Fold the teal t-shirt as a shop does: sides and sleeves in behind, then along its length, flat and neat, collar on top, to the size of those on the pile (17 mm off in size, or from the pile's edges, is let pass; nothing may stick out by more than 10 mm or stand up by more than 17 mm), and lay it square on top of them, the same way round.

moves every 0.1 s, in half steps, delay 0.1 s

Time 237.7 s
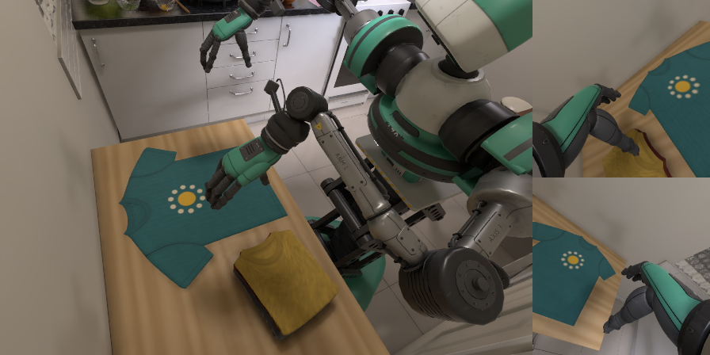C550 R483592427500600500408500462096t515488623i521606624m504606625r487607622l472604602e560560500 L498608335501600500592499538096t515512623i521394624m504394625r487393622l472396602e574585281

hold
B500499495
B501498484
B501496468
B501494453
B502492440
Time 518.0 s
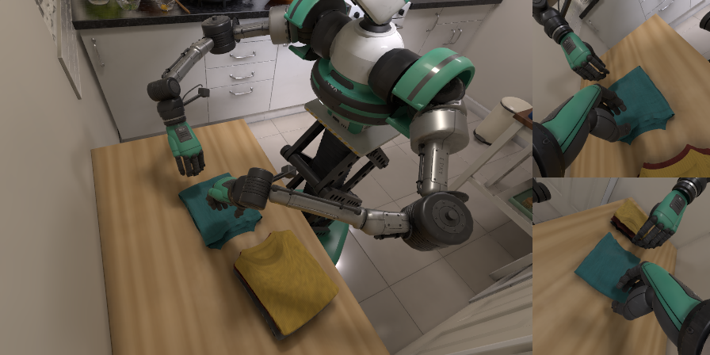C550 R462648384496600506559507420026t515526624i521567625m504567625r487568622l472569609e472594478 L495645347502600497560497420025t514473624i521433625m504433625r487432622l472431609e589596313

R476492505497500497500t500499500i500501500m500501500l500501500 L516492530507500504500t501501500i500499500m500499500r500499500
R478494505497500497500l500501500 L516494530507500504500
R478494505t500499500i500501500m500501500r500501500l500501500e498492500 L516494530505500505500t500502500i500499500m500499500
R479494503498500500500 L515492532505500505500t500501500
R476494505498500500500t500499500m500501500l500501500 L516494530505500503500t500501500m500499500r500499500l500499500
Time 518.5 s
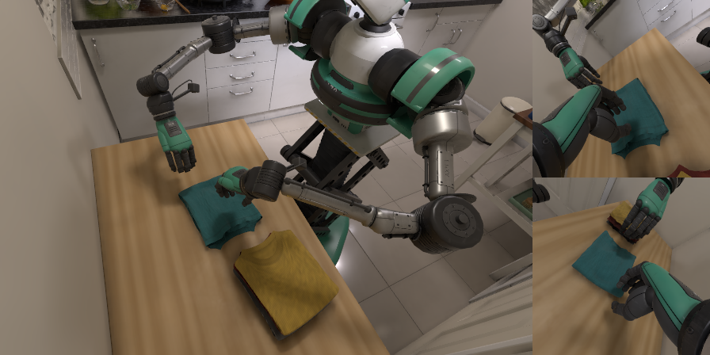C550 R456646385499600503560503420028t515526624i521568625m504568625r487569622l472571609e472594478 L499643355498600503560504420028t515474624i521432625m504432626r487431622l472429609e594597312

R476496505497500497500 L516496530505500503500
R476496505 L516496530503500503500
R476498505 L516498530503500503500
R478498505 L516500530
R487498503 L510500519502500500500
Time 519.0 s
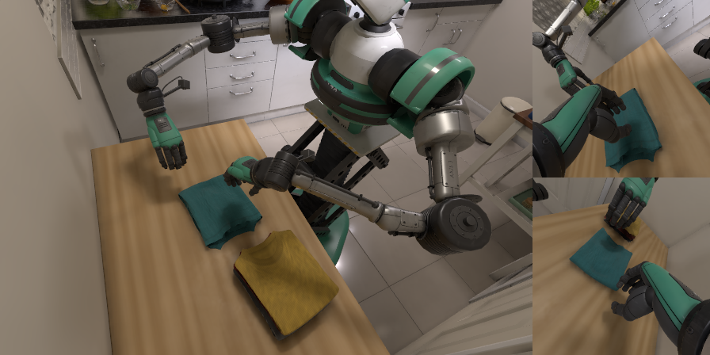C550 R449645386500600501559501420029t515525624i521569625m504569625r487569622l472572609e471593477 L504642364494600507560509420029t515475624i521431625m504431626r487430622l472429609e598597312

L503498507
hold
hold
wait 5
R507500495498500500500 L486502515500502500500m500501500r500501500
R512502490497502497500t500501500 L473504529498502498500
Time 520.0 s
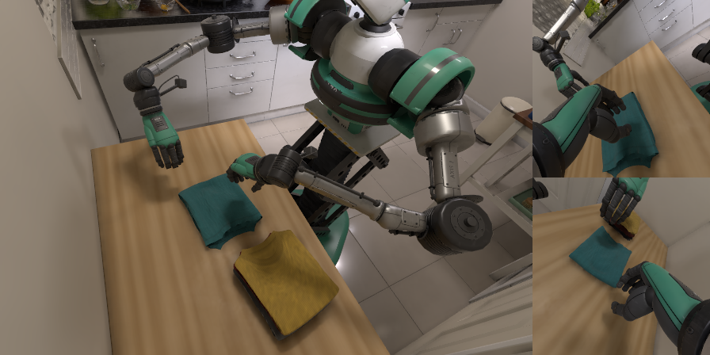C550 R448645387500600501559501420029t515525624i521569625m504569625r487569622l472572609e471593477 L505642366494600508560510421029t515475624i521431625m504431626r487430622l472429609e598598312

R513504489497502497500t501500500m500499500 L469506536497502497500e451502509
R512506490l500499500 L470508534495502497500t500499500i500501500l501501500
R512506490497502497500 L470508532
R513506489r500499500 L472510533496502499500
R513506489496502499500t500504500i500498500m500499500 L473510531496502499500
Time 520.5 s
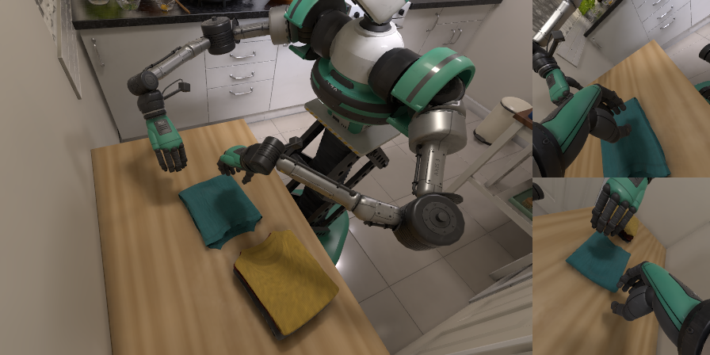C550 R451647384502600498558497419029t515525624i521569625m504568625r487569622l472571609e472594477 L497644374497600505559506419028t515475624i521432625m504432626r487431622l473429609e586599315

R512508490t500501500i500499500 L473510529497502497500
R510510492497502497500t500503500i500498500m500498500 L475512527
R510510490t499500500i501500500m500499500l500499500 L476512525496502499500t500499500m500501500r500501500
R510510492497500497500t499499500 L478514524
R508510492t500499500r500499500 L478514524497502497500l500501500
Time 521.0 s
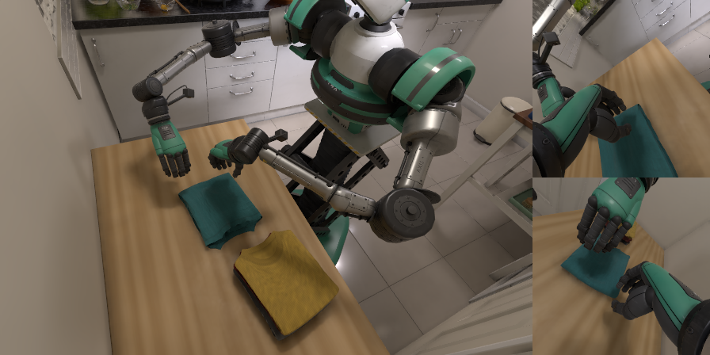C550 R454649381504600495557494418024t515528624i521567625m504567625r487568622l472571609e472596476 L490647382499600502557502418027t515474624i521432625m504432626r487432622l473430609e576601319

R508512492496502499500 L478518524i500501500
R510514492497502497500i499500500l500499500 L479518522497500497500i499500500r500501500
R510516492497502497500t500504500i499498500m500499500 L479522522496500499500i500501500m500501500
R510516492497502497500t500501500r500499500 L479524522496502499500l500501500
R510520492497502497500t500503500m500498500 L481526520497502497500t500495499i500502499m500502499
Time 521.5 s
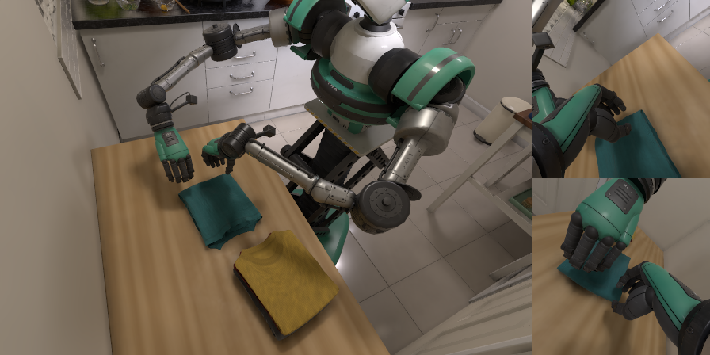C550 R457653378505600492556490418025t515527624i521567625m504566625r487568622l472569609e473599476 L484652388501600499556498417026t515474624i521433625m504433625r487433622l473430609e568603325

R508520494t500499500m500501500 L483524519t500499500i500501500m500501500
R505518495498502500500m500501500 L489524514498500500500e483502511
R503518497498500500500e502504500 L494522507
R502518498498500500500 L497518503
R500514498 L498516502
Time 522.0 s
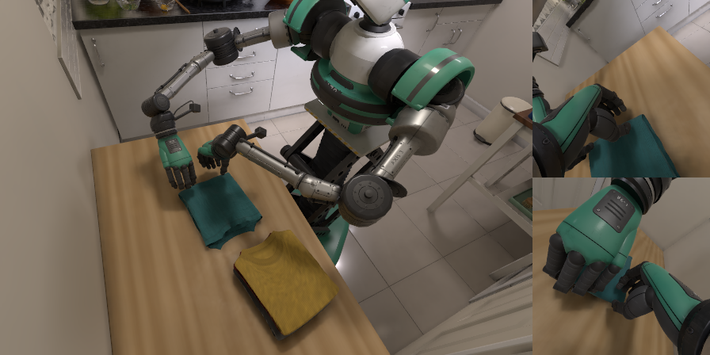C550 R458658377507599490555488417023t515528624i521566625m504566625r487567622l472569609e474602475 L481659392503600496555495417023t515472624i521434625m504434625r487433622l473431609e562604329

R502516500 L500518500
R500514502 L500516500
R500514500 L500514500
R500514500 L500512500
R502512500 L500512500
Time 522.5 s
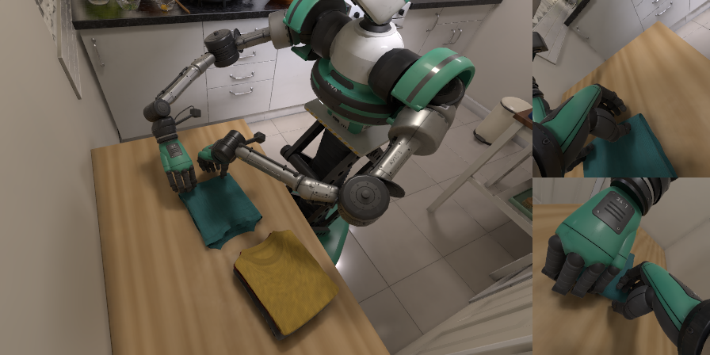C550 R458662377507599489555487417023t515528624i521566625m504566625r487567622l472569609e475603474 L481663392503600496555495417023t515472624i521434625m504434625r487433622l473431609e563606330

R500512500 L500512500
R500512500 L502512500
R500510500 L502510500
R500506500
hold
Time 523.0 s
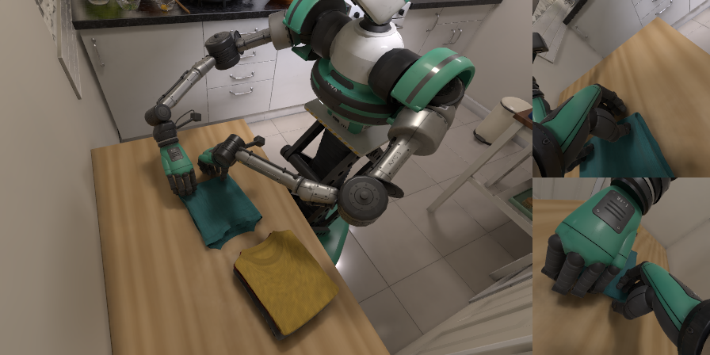C550 R458665377507599489555487417023t515528624i521566625m504566625r487567622l472569609e475605474 L481666392503600496555496417023t515472624i521434625m504434625r487433622l473431609e563608331

hold
hold
L500496500
R500500502 L500492500
L502494498
R500498502 L503496495
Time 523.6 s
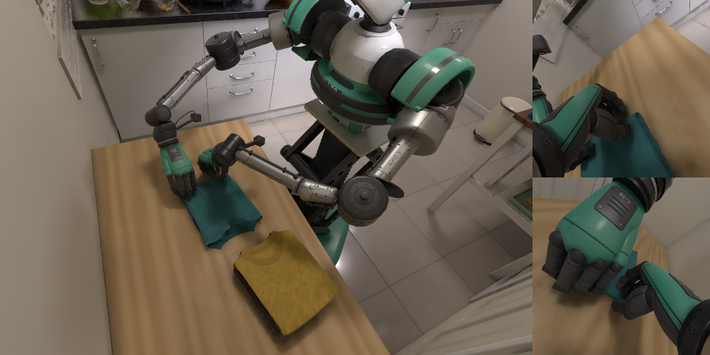C550 R458666377507599489555487417023t515528624i521566625m504567625r487567622l472569609e475605474 L481666392503600496555495417023t515472624i521434625m504434625r487433622l473431609e563607331

R500500502 L503498495
L503500495
R500504500 L503506497
L502508498
R500502500m500499500
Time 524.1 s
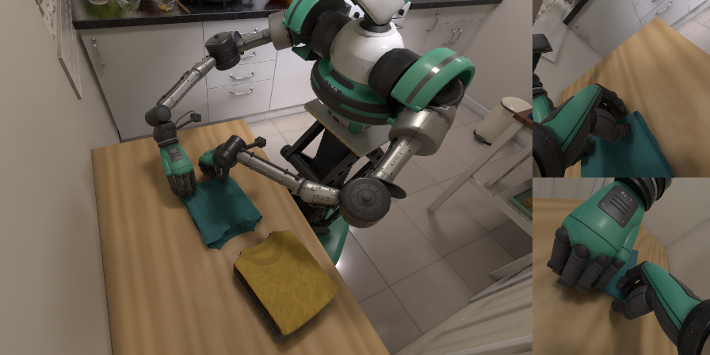C550 R458666377507599489555487417023t515528624i521566625m504567625r487567622l472569609e475605474 L481666391503600496555496417023t515472624i521434625m504434625r487433622l473431609e564607330

hold
L500500500
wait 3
R500502500 L500502500
R500504500 Lt500501500
R500506500 L500504500
hold
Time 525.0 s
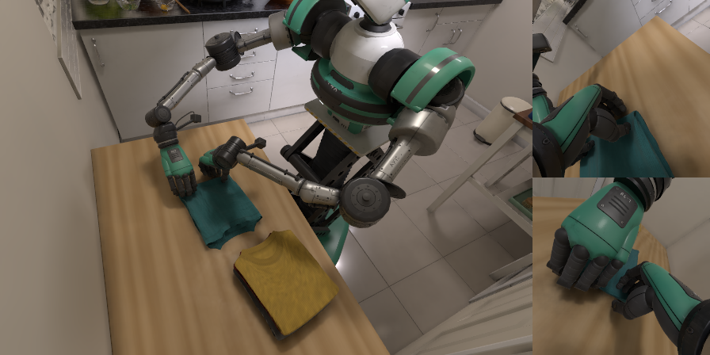C550 R458667377507599489555487417023t515528624i521566625m504566625r487567622l472569609e476605473 L481667391503600496555495417023t515472624i521434625m504434625r487433622l473431609e564608330

R500504500
L500502500
R500504500i501501500 L500504500t499502501
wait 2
R500506500 L500504498
Lt500502500
Ri500501501
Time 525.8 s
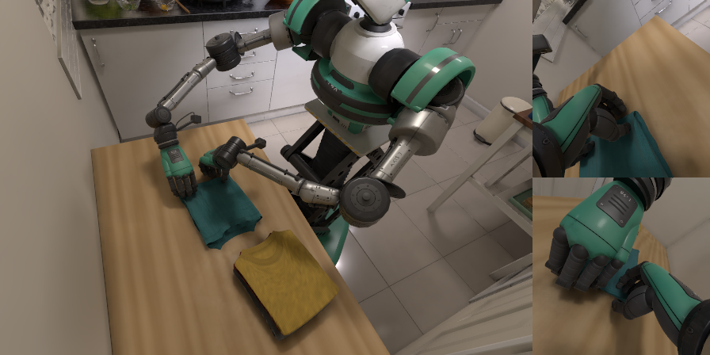C550 R458667377507599489555487417023t515528624i522566625m504566625r487567622l472569609e476606473 L481667391502600496555495417023t515472624i521434625m504434625r487433622l473431609e564608330

Rm500499500
Ri499501501
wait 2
Ri500501500 L500504500497500497500
L500504500495500497500
L498504500493500494500t501503501
Rt500502500i500499500m500498500r500498500l500498500 L500504500493500494500t501500501i500502500m500502500r500502500l500502500
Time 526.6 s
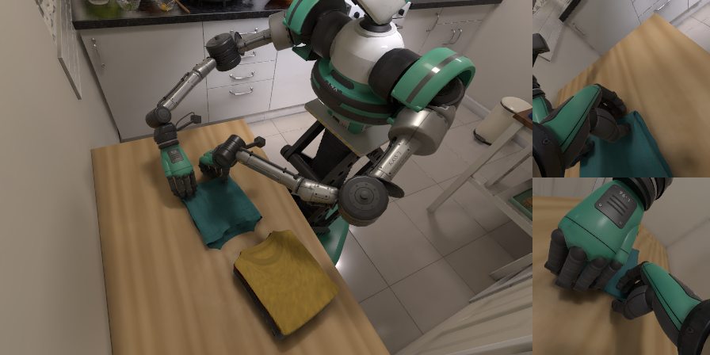C550 R458667377507599489555487417023t515528624i521565626m504566625r487567622l472569609e476606473 L482667391504600493555492417023t515472624i521434625m504434625r487433622l473431609e563607331

Rt500504499i500497499m500499499r500493500l500493500 L500504498t501496499m500502499r500507500l500506500
R502504498t500501500i500497500m500498500r500497500l500498500 L501504496t500498500m500502500r500503500l500502500
R503504497t500502500i500498500m500499500r500495499l501495500 L503504495t500497499i500501500m500501500r500505500l500505500
R503504497t501508498i500495499m500498500 Lt501491498i500504499m500502500
Rt500503501i500498500m500497501r500499500l500499500 L503504497t500498500i500503500m500503500r500501500l500501500
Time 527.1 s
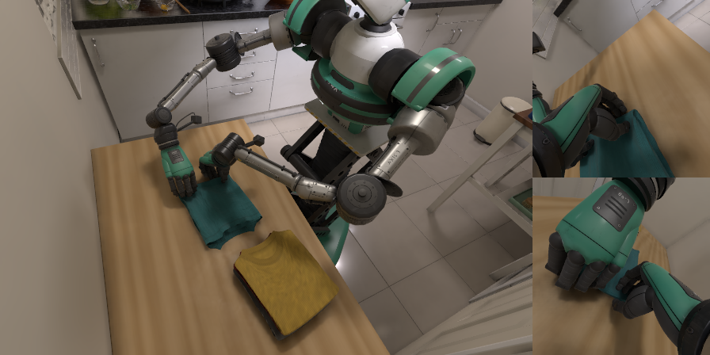C550 R459667376507599489555487417017t515531624i521562625m504564625r487561622l472563609e476606473 L482668390506599491555489417017t515468624i521436625m504437625r487439622l472437610e562607331

R503504497t500501500i500498500m500500501r500498500l500498500 L501502496t501495499i500503499m500502499r500502499l500502500
R503504497t500508497i500494498m500498499r500497500l500497500 L501502496t502488496i500507498m500504498r500503499l500503500
R503506497t502519493i500489496m500495498r500496500l500495500 L503504497t502481493i499511497m501506498
Rt502519493i500489497m500495499 L503504497r500502500
R502504498t501512495 Lr500502500l500501500
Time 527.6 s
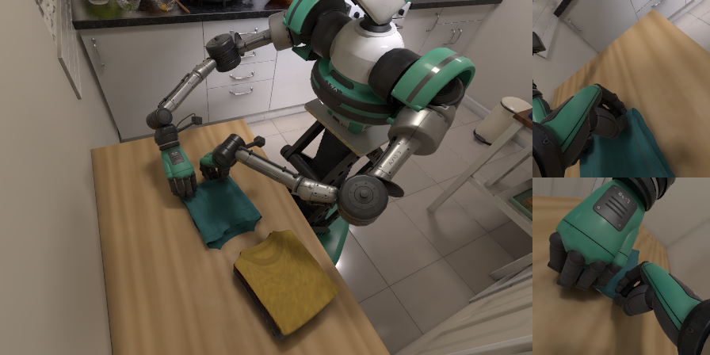C550 R459667375507599489555487417000t516545620i521554623m504559623r487557621l472558609e476606472 L482668390506599491555489417000t515457621i521443624m504441624r487442621l472441609e562607330

Rt501508497i499493498m500497500r500499500 Lt502489496i500508497m500505499r500502500l500502500
Rt501509497i499492497m500497499r500498500l500499500 Lt502488496i500509497r500503500
Ri499491497m500497499r500498500l500498500 Lt502488495l500502500
Rt502510496m500497499r500498500 Lt502487495i500510497m500506498l500502500
Ri499490497m500497500r500498500l500498500 Lr500502500
Rt502511496m500497500r500498500
Rt502511495r500498500l500498500 Lt502486494i499511496r500502500l500501500
R500506500t502512495i500489496m500497499r500498500 Lm500506497
Rr500498500l501498500 Ll500501500
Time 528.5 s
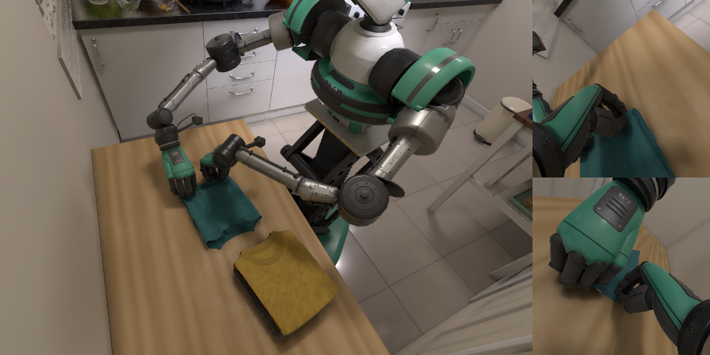C550 R460667375507599489555487417000t515546621i520554625m504554624r487553622l472554609e476606472 L482668389506599491555489417000t516457622i521443625m504442625r487446622l472445610e563607330

hold
Rt503513495m501497500r500498500
hold
R500504500i499489495m500497499
R500498500i499488495r500499499l500499500
R502494500t502513494
R502492500
R500490500t502510495i498490496m500499499r500501500l500501500
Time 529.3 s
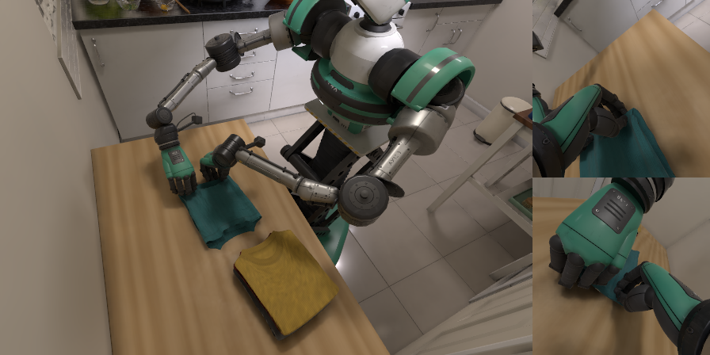C550 R459666375507599489555487417000t515548621i522554625m504552623r487550621l473552609e476605472 L482668389506599491555489417000t516457622i521443625m504443625r487447622l472445609e563607330

R498488500498500498500t501499500i498497499m500503501r500506501l499505500
R498490502495500497500t500488503i499504500m500507502r501508500l500509500
R497492503491500494500t500488503i500504500m500505502r501505500
R497492505490500492500t500488502i500507500m500506501r500507500l501506500
R497492505488500491500t500495501i500503500m500501500r500503500l500503500
